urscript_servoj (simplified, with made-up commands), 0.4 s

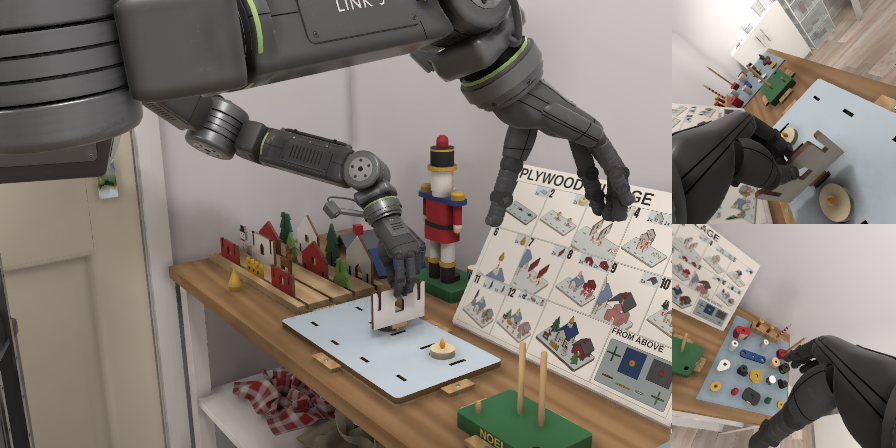R joints 66 84 -61 111 72 -63 29, 501 -401 1117, 0 0 -100, 100 0 0, 81, tips 13 -10 103, 18 89 104, 3 90 105, -11 90 102, -24 88 86. L joints 44 38 -65 82 82 -48 -48, 520 125 852, 5 0 -100, -28 96 -2, 1, tips 13 -32 105, 20 -46 105, 5 -45 106, -9 -35 47, -18 -35 43. Torso joints 816. Base. Camera 203 -954 1280, 19 94 -27, 98 -21 -4
right: servoj([1.1541, 1.4696, -1.0629, 1.9323, 1.2647, -1.0956, 0.5111])
right: rq_move(0)
right: set_thumb([0.013, -0.010, 0.103])
right: set_index([0.018, 0.089, 0.104])
right: set_middle([0.003, 0.090, 0.105])
right: set_ring([-0.011, 0.090, 0.102])
right: set_little([-0.024, 0.088, 0.086])
left: servoj([0.7648, 0.6702, -1.1274, 1.4279, 1.4304, -0.8436, -0.8366])
left: rq_move(251)
left: set_thumb([0.013, -0.032, 0.105])
left: set_index([0.020, -0.046, 0.105])
left: set_middle([0.005, -0.045, 0.106])
left: set_ring([-0.009, -0.035, 0.047])
left: set_little([-0.018, -0.035, 0.043])
set_torso([0.816])
set_base([0.000, 0.000, 0.0000])

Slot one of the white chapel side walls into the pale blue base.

left: servoj([0.7620, 0.6684, -1.1293, 1.4238, 1.4278, -0.8382, -0.8394])
left: rq_move(255)
left: set_thumb([0.013, -0.048, 0.098])
left: set_index([0.019, -0.040, 0.103])
left: set_middle([0.004, -0.037, 0.102])
set_base([0.000, 0.000, -0.0003])
